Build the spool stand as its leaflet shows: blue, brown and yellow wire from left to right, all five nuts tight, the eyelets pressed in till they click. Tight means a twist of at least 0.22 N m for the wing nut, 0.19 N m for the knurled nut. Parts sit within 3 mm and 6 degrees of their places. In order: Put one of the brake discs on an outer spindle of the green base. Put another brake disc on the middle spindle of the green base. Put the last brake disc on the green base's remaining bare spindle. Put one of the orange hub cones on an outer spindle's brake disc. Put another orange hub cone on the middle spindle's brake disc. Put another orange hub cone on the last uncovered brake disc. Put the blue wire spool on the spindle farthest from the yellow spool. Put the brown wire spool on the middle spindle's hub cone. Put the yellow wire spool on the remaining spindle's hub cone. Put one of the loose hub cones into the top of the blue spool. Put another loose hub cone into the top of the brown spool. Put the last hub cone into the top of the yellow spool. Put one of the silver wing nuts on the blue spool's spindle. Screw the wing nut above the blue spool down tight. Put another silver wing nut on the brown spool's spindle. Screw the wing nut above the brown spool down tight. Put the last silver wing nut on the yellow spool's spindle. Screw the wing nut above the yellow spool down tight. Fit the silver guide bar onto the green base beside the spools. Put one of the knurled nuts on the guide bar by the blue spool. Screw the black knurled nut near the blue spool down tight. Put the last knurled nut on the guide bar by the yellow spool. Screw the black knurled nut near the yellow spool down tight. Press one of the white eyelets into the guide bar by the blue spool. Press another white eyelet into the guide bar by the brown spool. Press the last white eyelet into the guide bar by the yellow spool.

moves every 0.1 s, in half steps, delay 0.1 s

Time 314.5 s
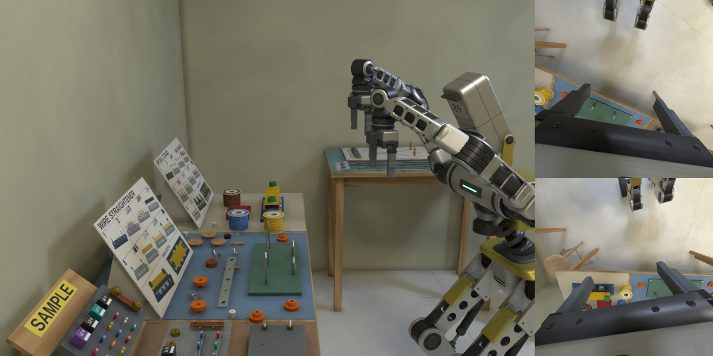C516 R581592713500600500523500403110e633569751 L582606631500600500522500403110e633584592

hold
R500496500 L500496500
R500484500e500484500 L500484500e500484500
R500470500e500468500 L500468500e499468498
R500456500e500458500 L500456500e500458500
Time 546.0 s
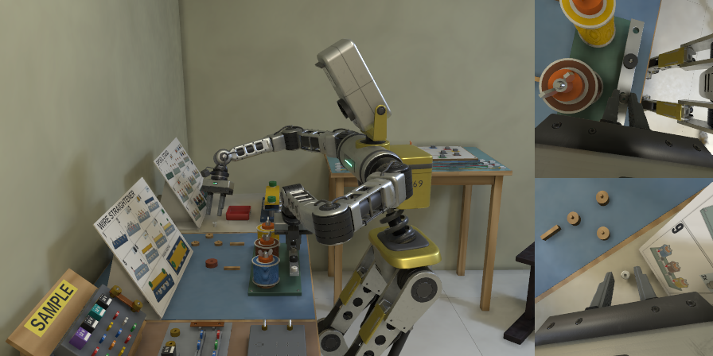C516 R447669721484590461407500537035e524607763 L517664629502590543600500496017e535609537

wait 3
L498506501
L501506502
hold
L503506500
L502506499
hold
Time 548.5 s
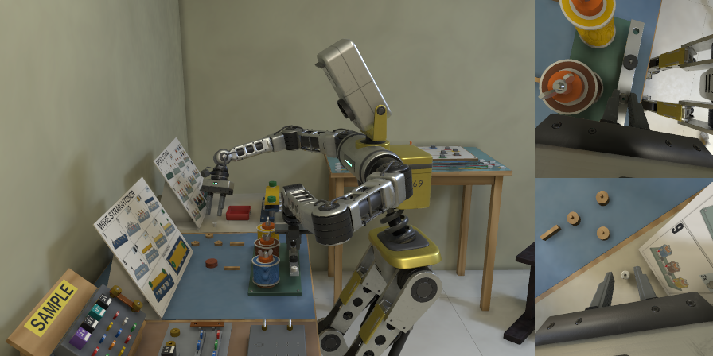C516 R447669721484590461407500537035e524607763 L517664630501590543600501497017e535609537

L508506494
hold
L502508493
L499508493
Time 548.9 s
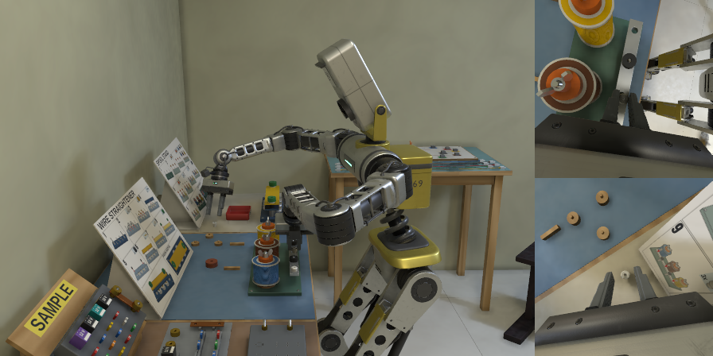C516 R447669721484590461407500537035e524607763 L518664629501590543600501497017e536609536

L498508494
L495508494
L492506494
L491506495
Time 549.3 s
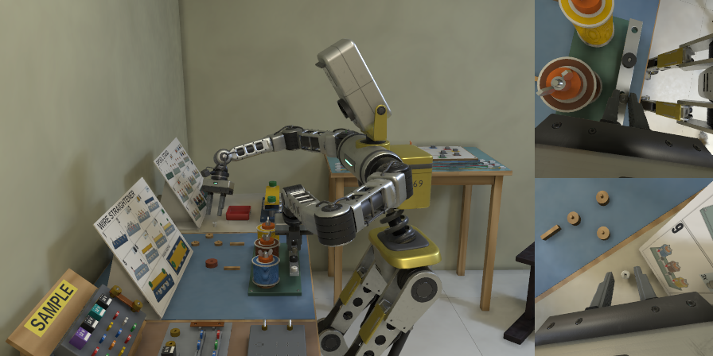C516 R447669721484590461407500537035e524607763 L518664629502590544600500496017e536609536

hold
L493506501
L493506504
L493506504
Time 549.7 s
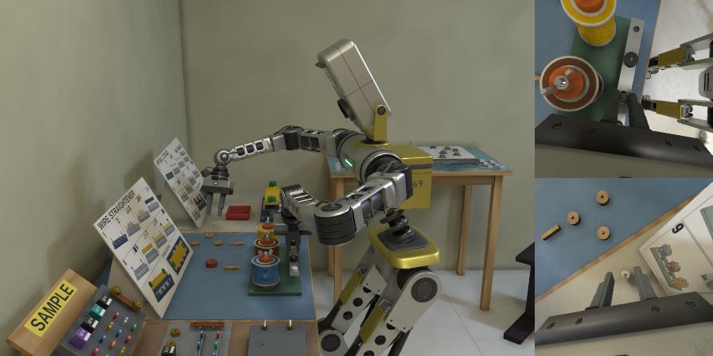C516 R447669721484590461407500537035e524607763 L517664629502590543600499496017e536609536

L494506505
L498506507
hold
L502506506
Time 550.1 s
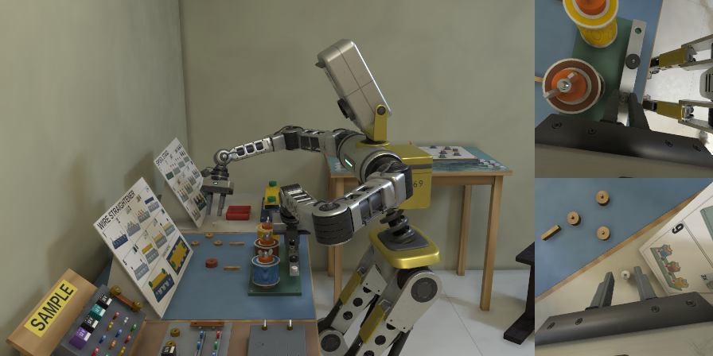C516 R447669721484590461407500537035e524607763 L516664629502591542600500497017e535609537

L505506506
L507506505
L508506504
L508506504
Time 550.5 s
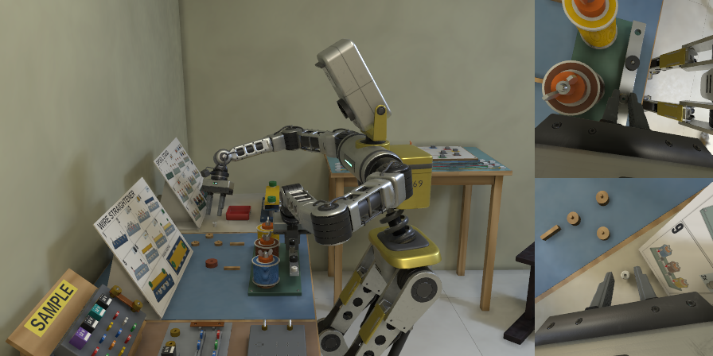C516 R447669721484590461407500537035e524607763 L516664630501591542600501497017e535609537

L510506502
L510506499
L503506500
L500506500
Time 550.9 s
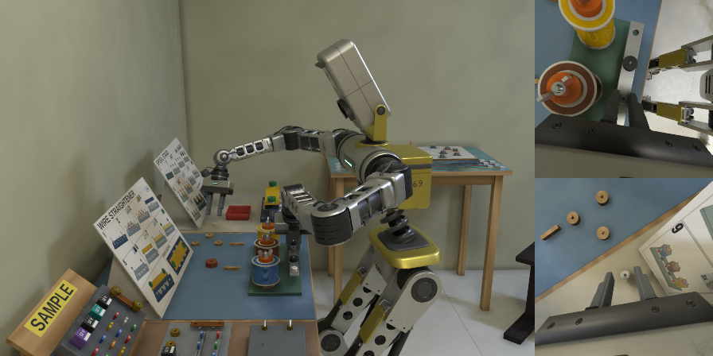C516 R447669721484590461407500537035e524607763 L517664631501590543600501497017e535609537

L500504500499500498500
L500504500
L500504500
L500504500
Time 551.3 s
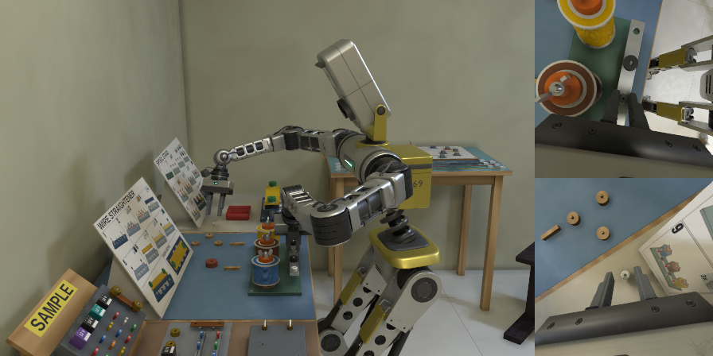C516 R447669721484590461407500537035e524607763 L517665631501591542600500497017e534610538

L500504500
L500506500
L500508500
hold
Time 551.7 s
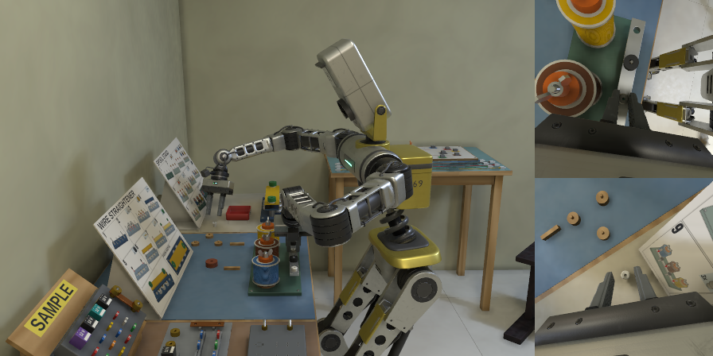C516 R447669721484590461407500537035e524607763 L517666631501591542600500497017e534610538

L500508500498500501500
hold
L502508499500500500500
L502506499
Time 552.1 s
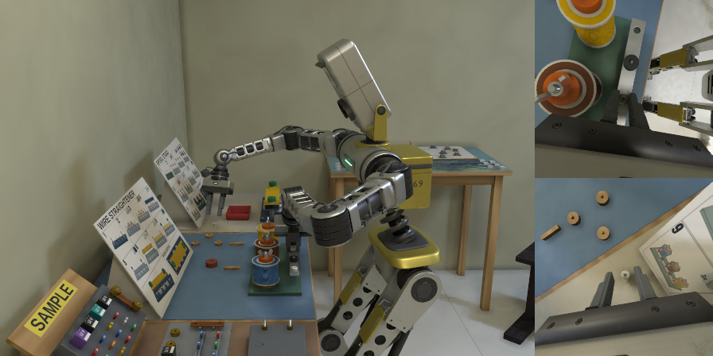C516 R447669721484590461407500537035e524607763 L517666631501590543600501497017e535610538

hold
L500500500500500500500
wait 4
L500500500500500500514
hold
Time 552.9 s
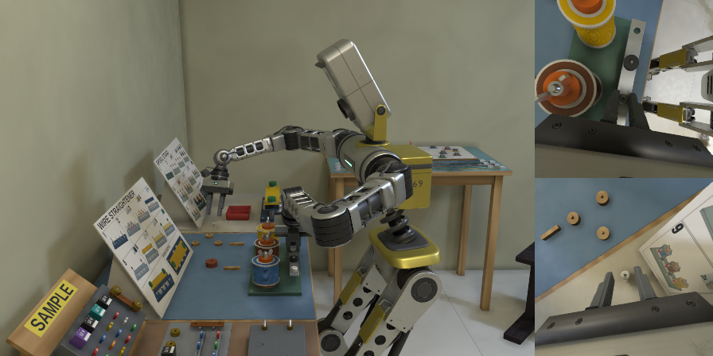C516 R447669721484590461407500537035e524607763 L517666631501590543600500497017e535610537

hold
hold
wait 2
R500518500 L500480497
R502536499 L501458489
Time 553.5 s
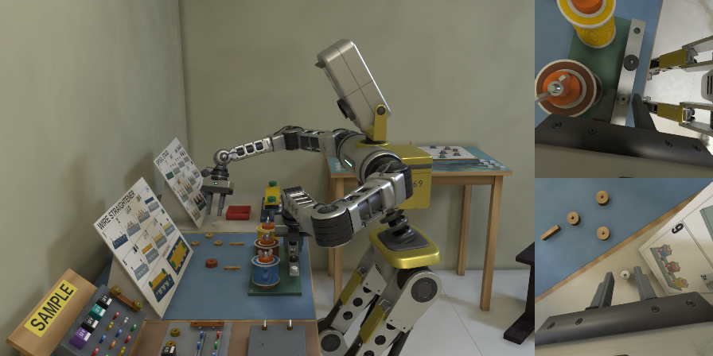C516 R447669721484590461407500537035e524607763 L517666631501590543600500497031e535610537

R502540499 L501448467
R502530499500500500473 L505448444
R502516499 L505450428
R500506500 L507456424
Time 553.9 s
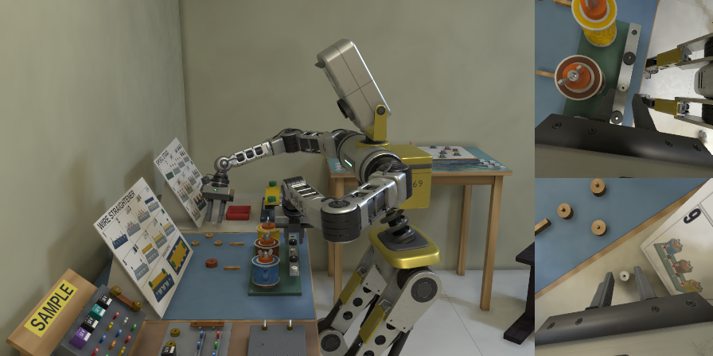C516 R447677721484590461407500537030e524609762 L518656624501590543600501497031e541605532

L504468436
L503480453
L501490476
hold
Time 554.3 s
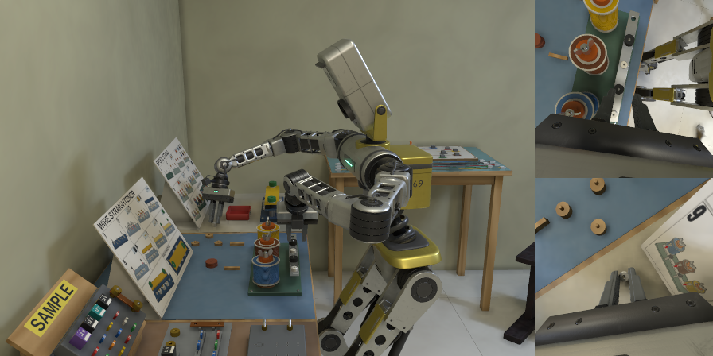C516 R447677721484590460407500537017e523609762 L519648610501590544600501497031e555603524

L499500498
hold
hold
hold
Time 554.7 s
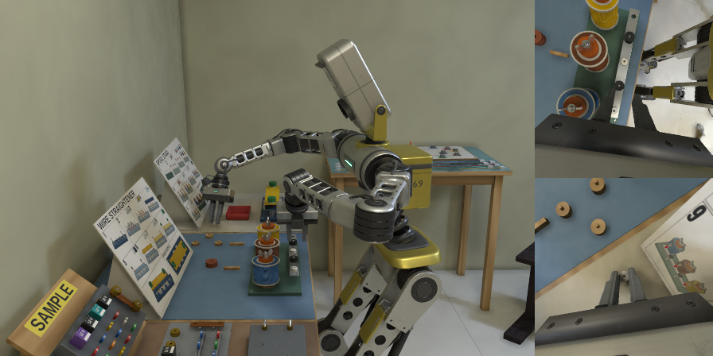C516 R447677721484590460407500537017e523609762 L519648609501590543600500497031e556602524

R503478497500498500500
R511454491500496500500
R528440474500490500500
R548440457500488500500
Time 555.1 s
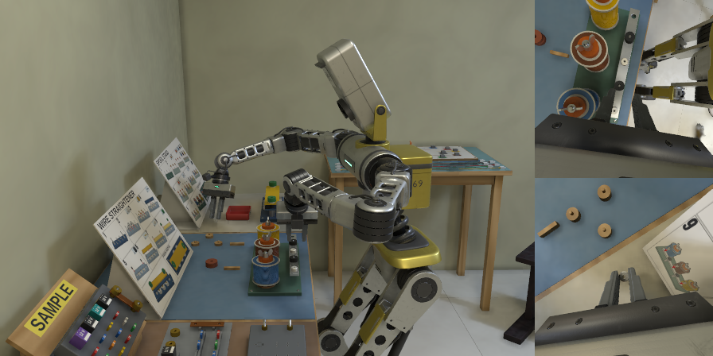C516 R449671720485590460406500535017e525608763 L519648609501590543600500497031e556602524

R560444444500486500500
R568450441500486497500
R571458438500484497500
R572462437499484498500
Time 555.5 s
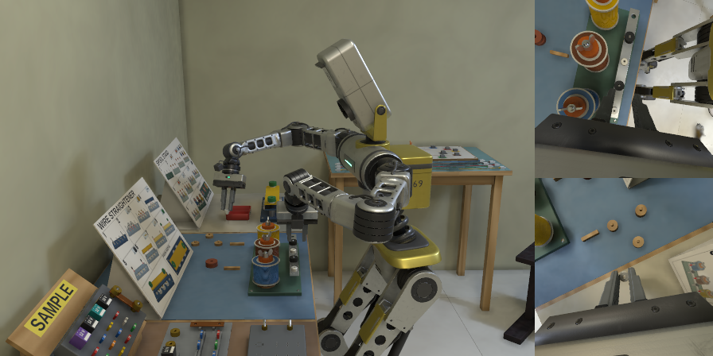C516 R463659708489591459403500526017e530604767 L519648609501590543600500497031e556602524

R574466436500486500500
R575470434500486500500
R575474434499484498500e500486500 Le499500498
R574476433499484498500
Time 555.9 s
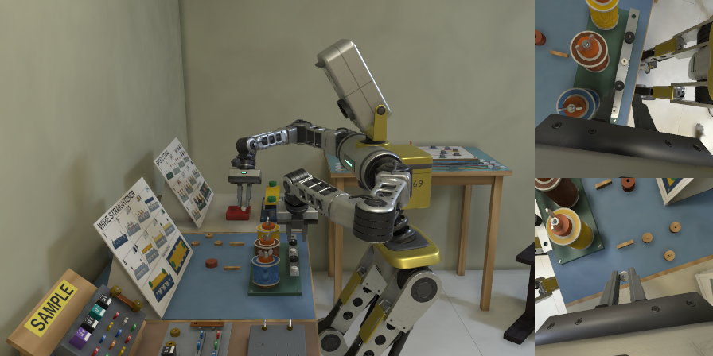C516 R479652694493591459401499515017e533602769 L519648609501590543600500497031e556602524

R576480432499484498500
R577484433499486498500
R577488433500486500500
R579494432500484500500
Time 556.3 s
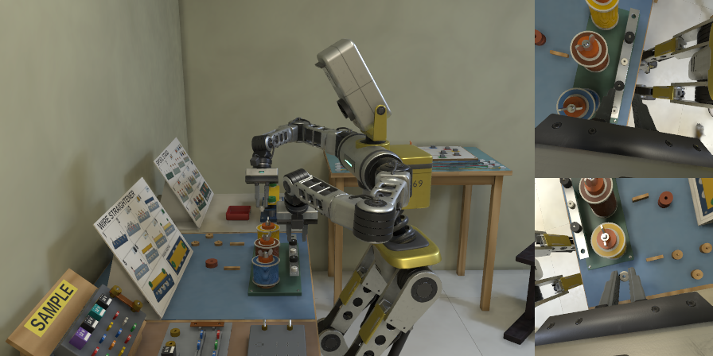C516 R495648679498591458400500504017e530600767 L519648609501590543600500497031e556602524

R579502432499484498500
R575514434499486498500
R566534442500486500500e452506462
R557550453500486500500e455514459
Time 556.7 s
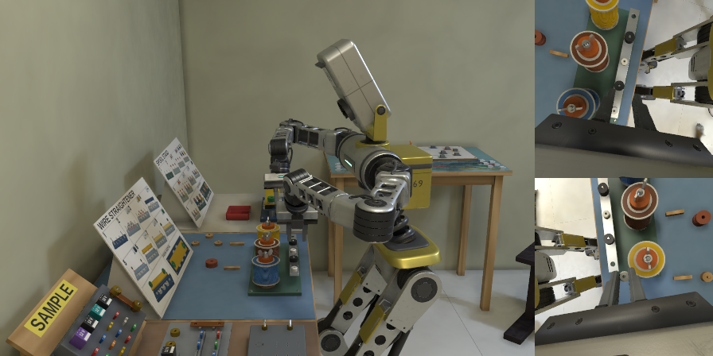C516 R510649667502591458400500494017e521600761 L519648609501590543600500497031e556602524

R535552471499490498500e471518472
R515546487499494498500 Le500494500
R503526497
hold
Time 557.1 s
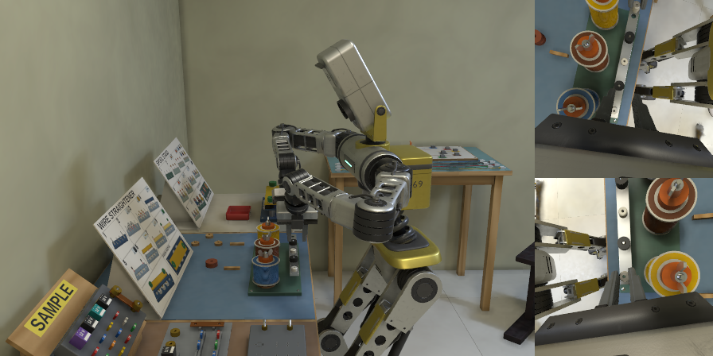C516 R518660660506591458401501486017e515603755 L519648609501590543600500497031e556602524

R498502501
hold
hold
R500504500
R500510500
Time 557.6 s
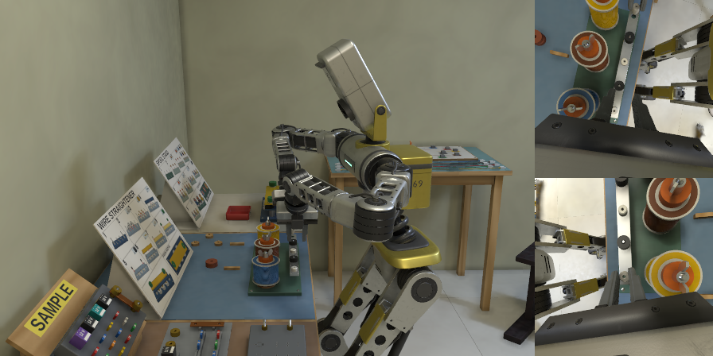C516 R518661660506591458401500486017e515604755 L519648609501590543600500497031e556602524

R500512500
R500512500
R500512500
R500510500
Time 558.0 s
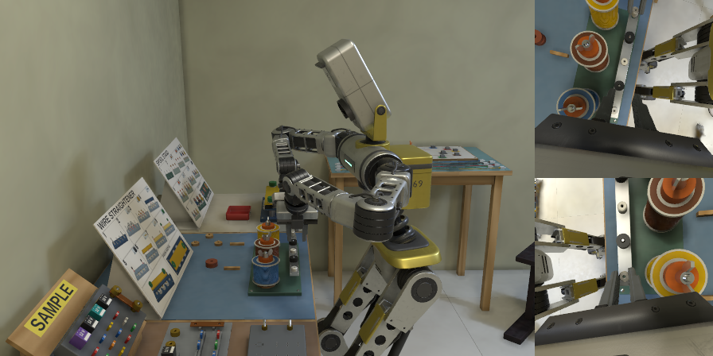C516 R518663660506591458401500486017e515605754 L519648609501590543600500497031e556602524

R500506500
hold
R500502500
hold
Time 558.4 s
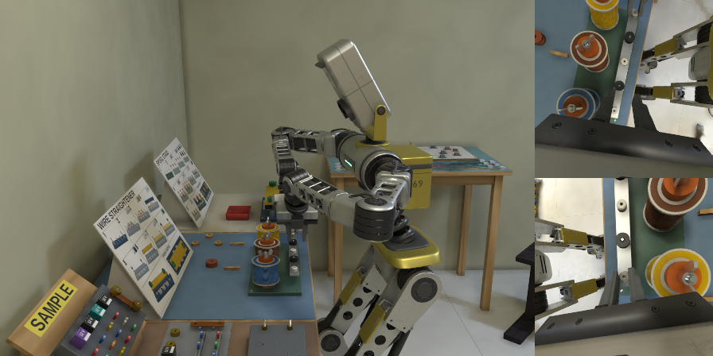C516 R518664660506591458401500486017e515606754 L519648609501590543600500497031e556602524

hold
R500504500
R500508500
R500510500
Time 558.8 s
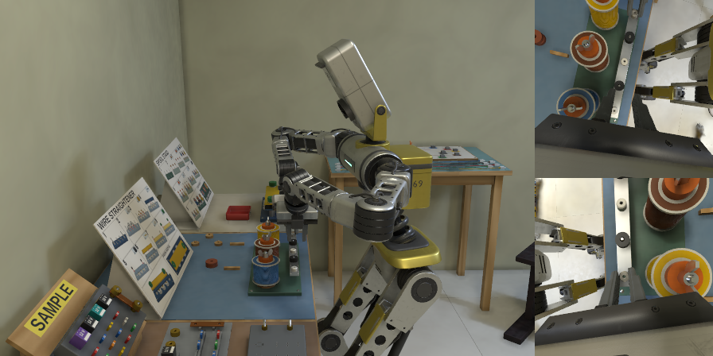C516 R518665660506591458401500486017e515606754 L519648609501590543600500497031e556602524

R501510502
R501512502500500500500
hold
hold
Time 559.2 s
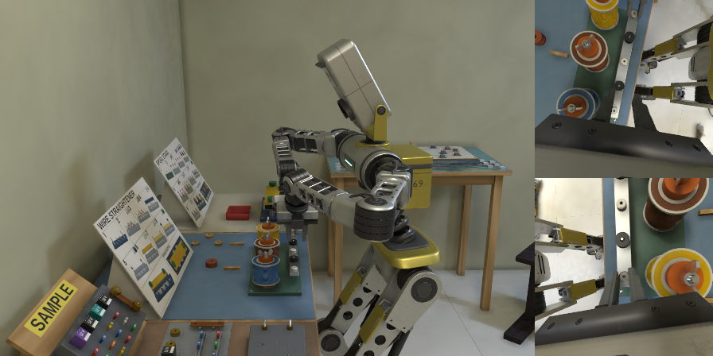C516 R518665660506590457401499486017e515606755 L519648609501590543600500497031e556602524

R500500500500500500500
hold
hold
hold
R500500500500500500515
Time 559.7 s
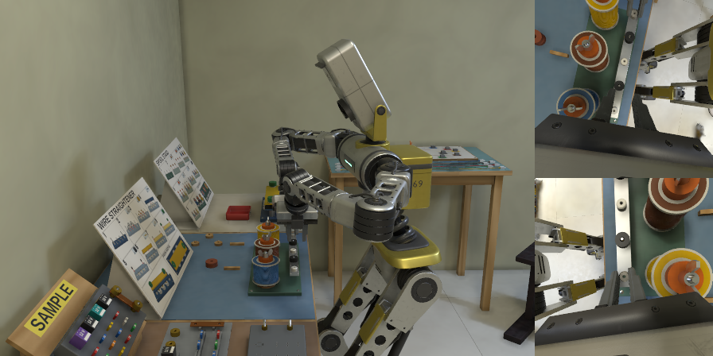C516 R518665660506590457401500486017e515606755 L519648609501590543600500497031e556602524

R500500500500500500513
hold
hold
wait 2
R500480500503500500509
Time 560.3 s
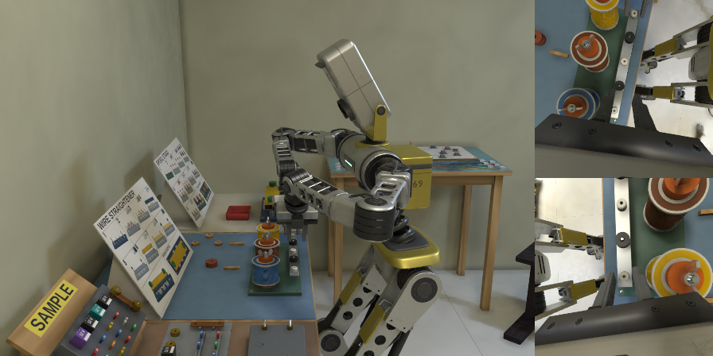C516 R518665660506590457401500486030e515606755 L519648609501590543600500497031e556602524

R500458500503500500535
R501432502
R494412499498500501516
R497406500
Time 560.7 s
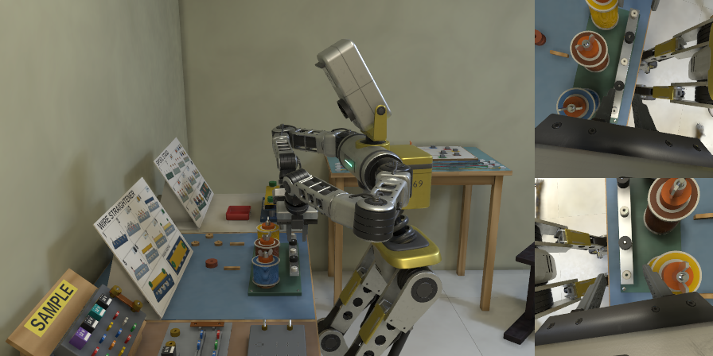C516 R518657660506591459401500486064e515603755 L519648609501590543600500497031e556602524

R500412500e503456497
R500430500e504458499
R500450500e503474500
R500474500
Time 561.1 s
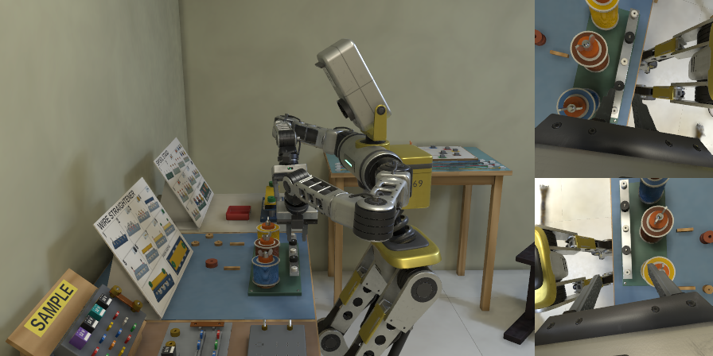C516 R518639660506591458401500486080e516593755 L519648609501590543600500497031e556602524

hold
hold
hold
L502478496500500500506
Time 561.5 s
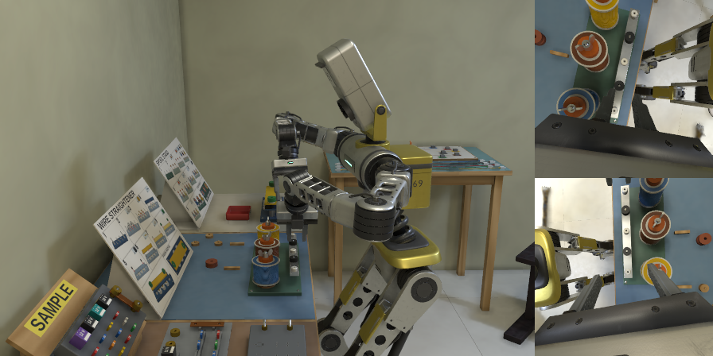C516 R518635660506591458401500486080e516592755 L519648609501590543600500497031e556602524

L503456485500500500531
L504448458
L508450431500500500518
L511454413
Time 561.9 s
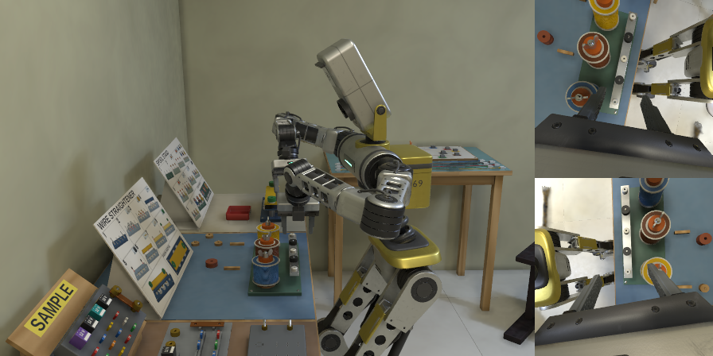C516 R518636660506591458401500486080e516592755 L519640605501590543600501497062e560600522

L511460410
L508470423
L507480442
L504490468
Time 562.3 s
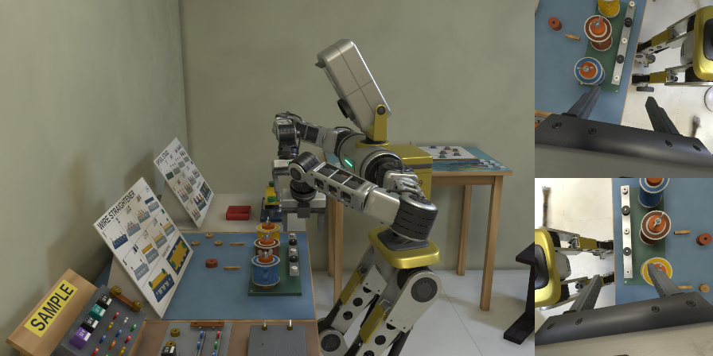C516 R518636660506591458401500486080e516592755 L521631585500590544600501497080e576599519

hold
hold
hold
hold
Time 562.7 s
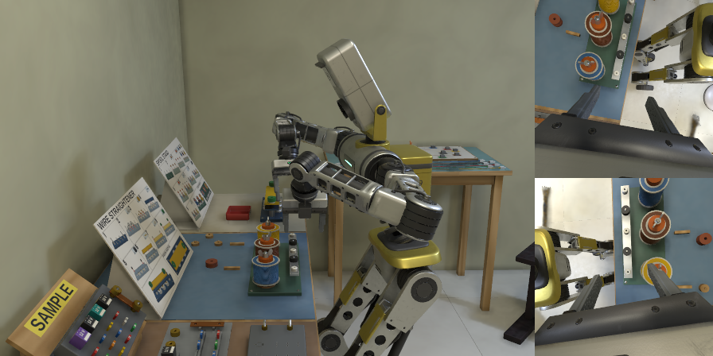C516 R518636660506591458401500486080e516592755 L522630583501590543600501497080e579599519

hold
hold
hold
hold
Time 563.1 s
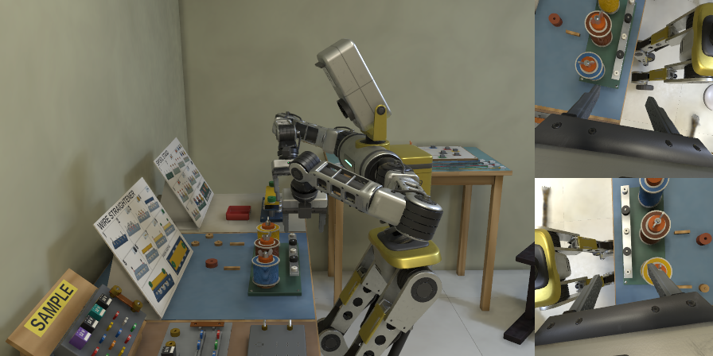C516 R518636660506591458401500486080e516592755 L522630583501590543600501497080e579599519

hold
hold
hold
hold
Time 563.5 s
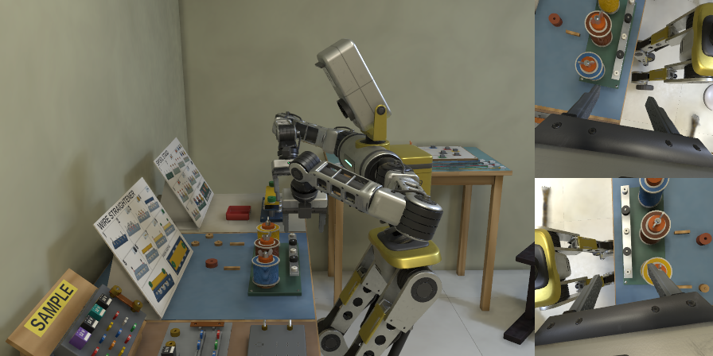C516 R518636660506591458401500486080e516592755 L522630583501590543600501497080e579599519

done
